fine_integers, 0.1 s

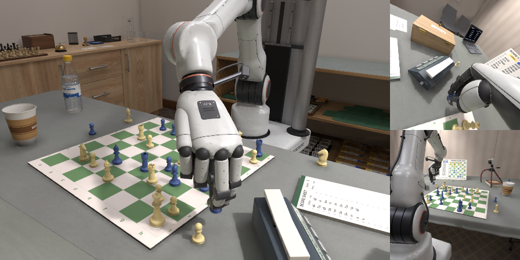R 682 288 77, -1 -1 -100, 57 82 -1, 1, tips 21 56 176, 34 78 178, 9 79 178, -14 60 80, -31 59 72. Base. Camera 1100 576 415, -71 -59 -38, -64 77 2
68207,28784,7734,-9415,-29930,126,116,2131,5597,17647,3411,7753,17849,875,7933,17770,-1445,6037,7973,-3094,5906,7229,0,0,0

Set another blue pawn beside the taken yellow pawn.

68206,28727,7324,-9439,-29906,88,0,2201,6278,17436,3303,7408,17708,852,7625,17621,-1480,6084,7945,-3032,5901,7228,9,1,-1
